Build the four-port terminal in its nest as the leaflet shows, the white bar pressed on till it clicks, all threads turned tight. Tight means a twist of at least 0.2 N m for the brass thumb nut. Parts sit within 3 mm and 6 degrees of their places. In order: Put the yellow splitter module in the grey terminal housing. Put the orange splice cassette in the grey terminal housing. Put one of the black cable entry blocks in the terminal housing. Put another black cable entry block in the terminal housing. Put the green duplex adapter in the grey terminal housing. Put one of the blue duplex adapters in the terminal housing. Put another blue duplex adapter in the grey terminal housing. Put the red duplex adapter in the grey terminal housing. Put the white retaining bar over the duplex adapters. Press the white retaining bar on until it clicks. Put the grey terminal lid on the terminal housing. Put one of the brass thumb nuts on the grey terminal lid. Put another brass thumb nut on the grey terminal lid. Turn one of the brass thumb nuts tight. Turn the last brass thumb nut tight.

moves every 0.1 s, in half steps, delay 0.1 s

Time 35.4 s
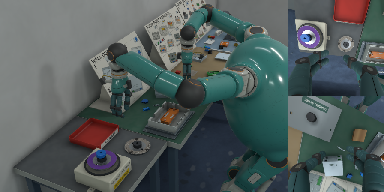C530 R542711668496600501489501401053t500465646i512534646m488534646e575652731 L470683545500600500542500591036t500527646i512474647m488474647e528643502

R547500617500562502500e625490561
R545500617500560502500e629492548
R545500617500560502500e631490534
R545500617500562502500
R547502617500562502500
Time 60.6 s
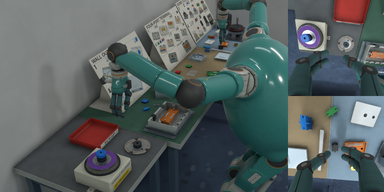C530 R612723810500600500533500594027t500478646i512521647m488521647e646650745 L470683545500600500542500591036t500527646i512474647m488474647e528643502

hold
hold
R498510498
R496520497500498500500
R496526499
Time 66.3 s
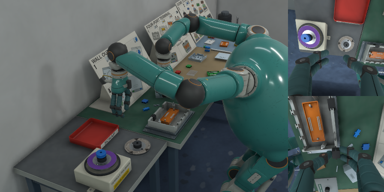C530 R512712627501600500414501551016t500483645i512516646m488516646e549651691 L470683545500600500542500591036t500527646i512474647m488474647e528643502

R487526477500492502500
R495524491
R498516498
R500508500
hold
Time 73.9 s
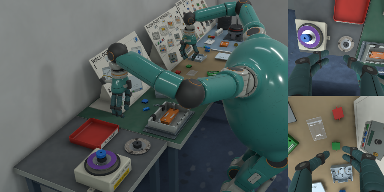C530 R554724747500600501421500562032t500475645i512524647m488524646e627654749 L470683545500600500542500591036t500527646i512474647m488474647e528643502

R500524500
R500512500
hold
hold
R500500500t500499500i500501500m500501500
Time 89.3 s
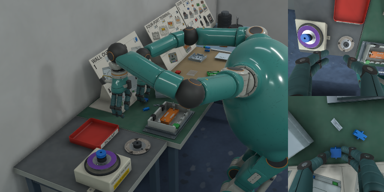C530 R488730650499600500451500413024t500479645i512520646m488520647e548668695 L470683545500600500542500591036t500527646i512474647m488474647e528643502

R510428485500478498500
R527430462500456498500
R543452438500442500500
R553480423500438500500e495482480
R558496414502438498500
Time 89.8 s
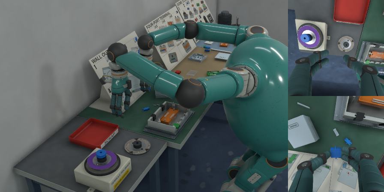C530 R493712642499600499479499402024t500479645i512520647m488520647e548660693 L470683545500600500542500591036t500527646i512474647m488474647e528643502

R560500414502438498500
R560502414500438498500
R558500414498438498500
R558500414500438498500
R558500416500440500500e493494448
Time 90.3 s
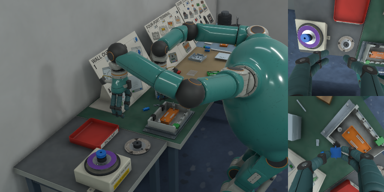C530 R511711616500600500543500410024t500479645i512520647m488520647e545659680 L470683545500600500542500591036t500527646i512474647m488474647e528643502

R558500418500442500500
R554502420500444498500
R546514434500448498500
R536528447498456500500
R524536467498470500500
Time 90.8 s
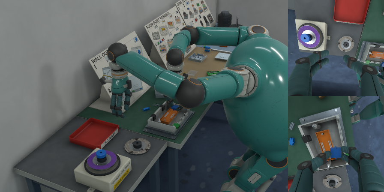C530 R525713596501600500583500444024t500479645i512520647m488520647e544660667 L470683545500600500542500591036t500527646i512474647m488474647e528643502

R512538484500486500500
R505534493
R502524498
R500512500
R500504500
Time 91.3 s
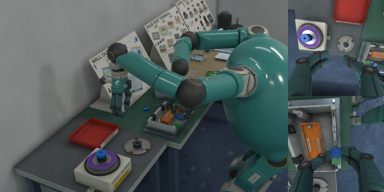C530 R528722592501600500588500452024t500479645i512520647m488520647e544664665 L470683545500600500542500591036t500527646i512474647m488474647e528643502

hold
hold
R500502500500498500500
R498504500
R498506502498496498500
R498506500
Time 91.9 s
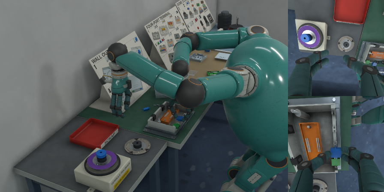C530 R528723592501600500588499453024t500479645i512520647m488520647e544665665 L470683545500600500542500591036t500527646i512474647m488474647e528643502

R498506498
hold
R500504498
R500508500
R500510500
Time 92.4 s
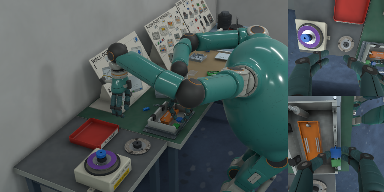C530 R527724592501600499589498454024t500479645i512520647m488520647e544666665 L470683545500600500542500591036t500527646i512474647m488474647e528643502

R500510500
R500508500
R500510500
R500508500
R500506500
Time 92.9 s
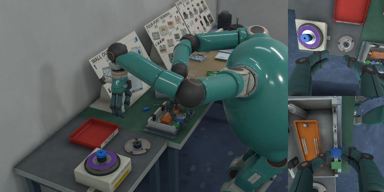C530 R527726592501600499589499454024t500479645i512520647m488520646e544668665 L470683545500600500542500591036t500527646i512474647m488474647e528643502

R500500500
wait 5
Rt500503499i500497499m500497499
Rt500501500i500499500m500499500
Rt500499500i500501500m500501500
Rt500497500i500503500m500503500
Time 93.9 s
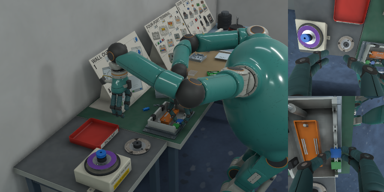C530 R527726592501600499589498454025t500478645i512520647m488520646e544668665 L470683545500600500542500591036t500527646i512474647m488474647e528643502

Rt500496500i500504500m500504500
Rt500494500i500506500m500506500
Rt500496500
Ri500503500
hold
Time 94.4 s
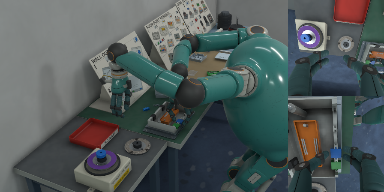C530 R527726592501600499589498454037t500473646i512527647m488526647e544668665 L470683545500600500542500591036t500527646i512474647m488474647e528643502

Rt500499500
R500490502
R501470504
R498452514500502500500
R496442529500508500500
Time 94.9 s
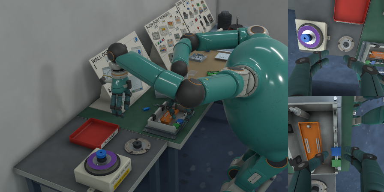C530 R527722593501600499589498454038t500472646i512527647m488527647e544666665 L470683545500600500542500591036t500527646i512474647m488474647e528643502

R494446549500522500500
R492462567500544500500
R490480580500558500500
R491494584500562498500e512492579
R491498586500564498500
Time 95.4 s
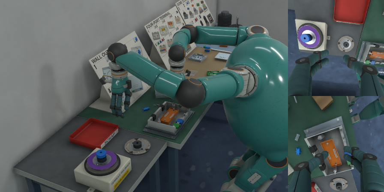C530 R525712610500600499567499426038t500472646i512527647m488527647e545661679 L470683545500600500542500591036t500527646i512474647m488474647e528643502

R491500586500564500500
R491500586500562498500
R489500586500562498500
R491500586500564500500
R491500586502562500500
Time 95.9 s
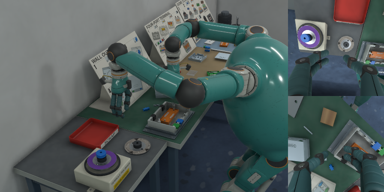C530 R523712636500600498507498400038t500472646i512527647m488527647e553661705 L470683545500600500542500591036t500527646i512474647m488474647e529643502

R491500586502562498500
R491500586500564498500e538492560
R491500586500564500500
R491500586500562500500
R489500586500562500500
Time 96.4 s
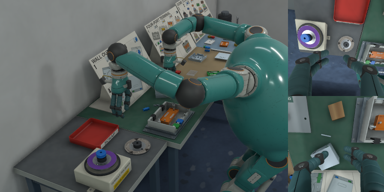C530 R520712657500600498454498411038t500472646i512527647m488527647e561660718 L470683545500600500542500591036t500527646i512474647m488474647e528643502

R489500586502562498500
R491500586502562498500
R491500586500562500500
R491500586500562500500e541490533
R491500586502564500500
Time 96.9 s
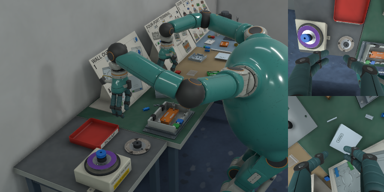C530 R517712683500600498409499458038t500472646i512527647m488527647e574659732 L470683545500600500542500591036t500527646i512474647m488474647e529643502

R489500586502564500500
R491502586500562500500
R491500586500560500500
R491500586502562500500
R490500580502560500500
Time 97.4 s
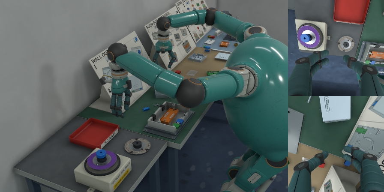C530 R515712705500600499401500511038t500472646i512527647m488527647e582659737 L470683545500600500542500591036t500527646i512474647m488474647e529643502

R491500572502552500500
R494500561502542500500
R496500547500534500500
R498500531500524500500
R498500514
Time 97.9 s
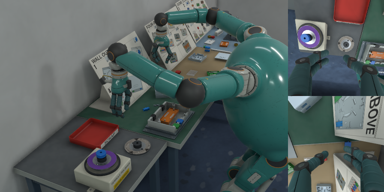C530 R513712722500600499414501551038t500472646i512527647m488527647e585659739 L470683545500600500542500591036t500527646i512474647m488474647e529643502

Re500492500
hold
hold
hold
R485506510t500493500i500507500m500507500
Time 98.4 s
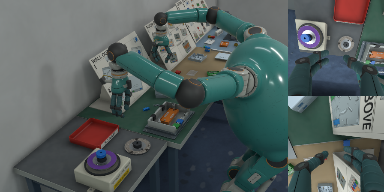C530 R513712723500600500415500553038t500472646i512527647m488527647e585658739 L470683545500600500542500591036t500527646i512474647m488474647e528643502

R472514520500502500500t500484500i500516500m500516500
R471532522
R478550517502500502500
R487554510
R496548502
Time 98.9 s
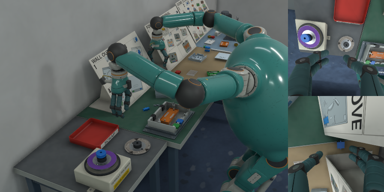C530 R507720727500600500416500554068t500457646i512542647m488542647e581662737 L470683545500600500542500591036t500527646i512474647m488474647e528643502

R500538500
R500528500
R500514498
hold
hold
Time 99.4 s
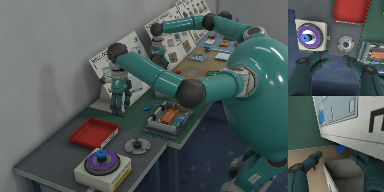C530 R507728727500600501416499554069t500456646i512543647m488543647e581666737 L470683545500600500542500591036t500527646i512474647m488474647e528643502

R500500500
R500502502
R500506502
R500512500500502500500
R500516500
R500516500
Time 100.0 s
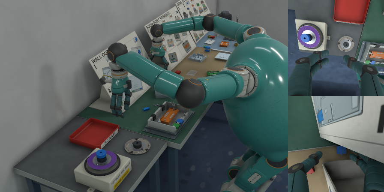C530 R507730727500600501416499555069t500456646i512543647m488543647e581667737 L470683545500600500542500591036t500527646i512474647m488474647e528643502

R500514500
R500514500
R500510500
R500506500
hold
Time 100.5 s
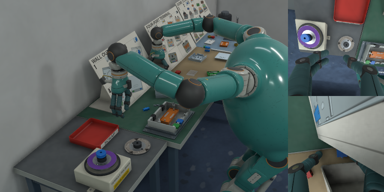C530 R507733727500600501416499555069t500456646i512543647m488543647e581669737 L470683545500600500542500591036t500527646i512474647m488474647e528643502

R500502500
hold
hold
R500500500t500505500i500495500m500495500
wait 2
Rt500505500i500495500m500495500
Rt500505500i500495500m500495500
Rt500505500i500495500m500495500
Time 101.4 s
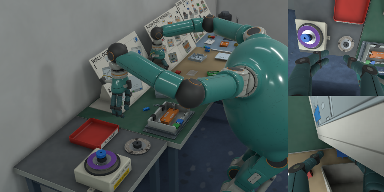C530 R507733727500600501416499555061t500460646i512538647m488538647e581669737 L470683545500600500542500591036t500527646i512474647m488474647e528643502

Rt500505500i500495500m500495500
Rt500505500i500495500m500495500
Rt500505500i500495500m500495500
Rt500505500i500495500m500495500
Rt500505500i500495500m500495500
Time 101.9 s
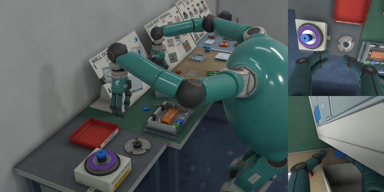C530 R507733727500600500416499555049t500465646i512531647m488531647e581669737 L470683545500600500542500591036t500527646i512474647m488474647e528643502

Rt500506500i500494500m500495500
Rt500506500i500494500m500495500
Rt500506500i500494500m500495500
Rt500506500i500494500m500495500
Rt500506500i500494500m500495500
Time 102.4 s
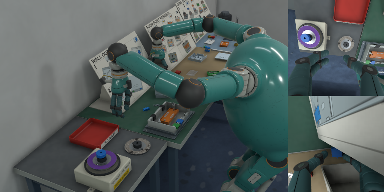C530 R507733727500600500416500555036t500471646i512524647m488524647e581669737 L470683545500600500542500591036t500527646i512474647m488474647e528643502

Rt500506500i500494500m500495500
Rt500507500i500494500m500495500
Rt500507499i500494500m500494500
R498502502t500503499i500499500m500499500
R498498502t500506498i500497499m500497499
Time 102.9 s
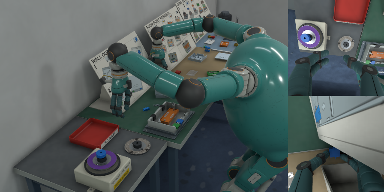C530 R507732727500600500416500555025t500476647i512517647m488518647e581669737 L470683545500600500542500591036t500527646i512474647m488474647e528643502

R500480500t500509497i500494498m500495498
R500458500t500510497i500493497m500493497e502474500
R500436500i500492497e502464500
R503426496e504462499
R522432479m500494498
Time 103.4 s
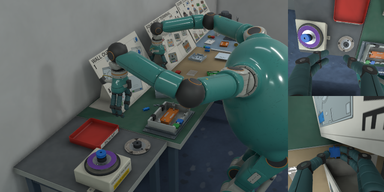C530 R507724727499600501416499555023t500477646i512517647m488518647e581664737 L470683545500600500542500591036t500527646i512474647m488474647e529643502

R535438457
R539468423
R531488393
R523498380
R519500381498500500500e469494480
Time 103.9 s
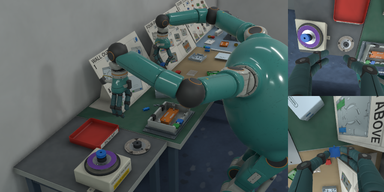C530 R515712711499600501416499554023t500477646i512517647m488518647e584658738 L470683545500600500542500591036t500527646i512474647m488474647e529643502

R519500381e462494475
R519500381498498498500e456496467
R519500381e451498460
R517500381e448498454
R519502381e445498447
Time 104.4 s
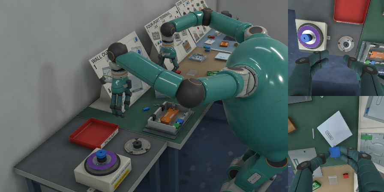C530 R520711675499600501416499554023t500477646i512517647m488518647e570657727 L470683545500600500542500591036t500527646i512474647m488474647e529643502

R519500379e444496439
R519498381e445494430
R519502381498498500500e446496424
R519502381
R517500383
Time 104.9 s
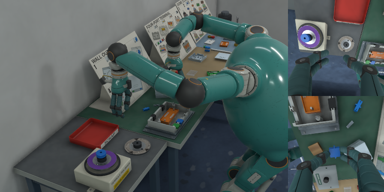C530 R525712645500600501415499553023t500477646i512517647m488518647e557656712 L470683545500600500542500591036t500527646i512474647m488474647e528643502

R518498385
R518500389
R515502399
R513506412
R512520432500498500500
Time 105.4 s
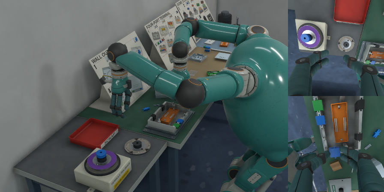C530 R530712614500600501415500553023t500477646i512517647m488518647e547655686 L470683545500600500542500591036t500527646i512474647m488474647e528643502

R508532451
R504536471
R502534488
R501526496e500508498
R500516498498500502500
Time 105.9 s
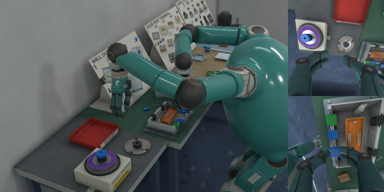C530 R532720602500600501415500552023t500477646i512517647m488518647e545659675 L470683545500600500542500591036t500527646i512474647m488474647e528643502

R500508500
hold
hold
hold
R498502500
R496504499500502498500
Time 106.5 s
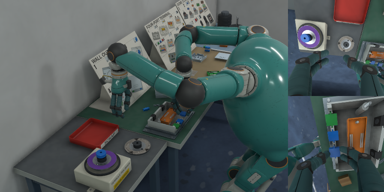C530 R532722602499600500415499552023t500477646i512517647m488518647e545660675 L470683545500600500542500591036t500527646i512474647m488474647e528643502

R498504498
R500504500
R502506502
R502506502
R500506502
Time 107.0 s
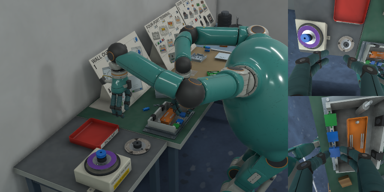C530 R531723602500600500415500553023t500477646i512517647m488518647e544660675 L470683545500600500542500591036t500527646i512474647m488474647e528643502

R500508500
R500508500
R500508500
R500510500
R500510500
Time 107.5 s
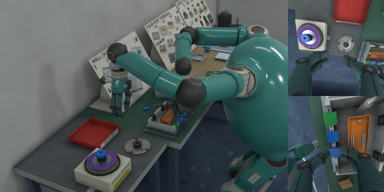C530 R532725602500600500415500553023t500477646i512517647m488518647e544662675 L470683545500600500542500591036t500527646i512474647m488474647e529643502

hold
hold
Rt500506498i500495498m500496499
Rt500502500i500498500m500498500
Rt500499500i500501500m500501500
Rt500498500i500502500m500502500
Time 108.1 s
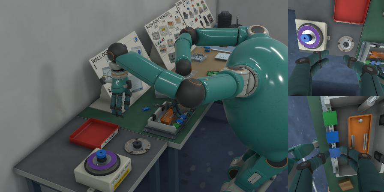C530 R531726602500600500415500553025t500476646i512517647m488518647e544662675 L470683545500600500542500591036t500527646i512474647m488474647e529643502

Rt500497500i500504500m500504500
Rt500496500i500505500m500505500
Rt500495500i500509500m500507500
Rt500498500i500510500m500507500
Rt500500499i500510500m500507500
Ri500509500m500506500
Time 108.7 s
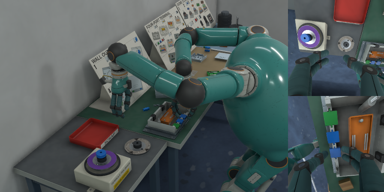C530 R532726602500600500415500553036t500471646i512523646m488524646e544662675 L470683545500600500542500591036t500527646i512474647m488474647e529643502

R496498501i500509500m500506500
R494480503i500509501
R495458505
R500442516i500503501m500500501
R502436532i500497500m500498500
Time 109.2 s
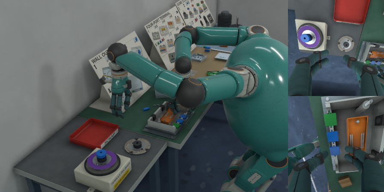C530 R531722602500600500415500553042t500472645i512531647m488530646e545660675 L470683545500600500542500591036t500527646i512474647m488474647e528643502

R502454566502498500500i500495500m500497500
R502476598502496500500
R503492617500496498500e530494609
R505498620500496498500
R505500620500496500500
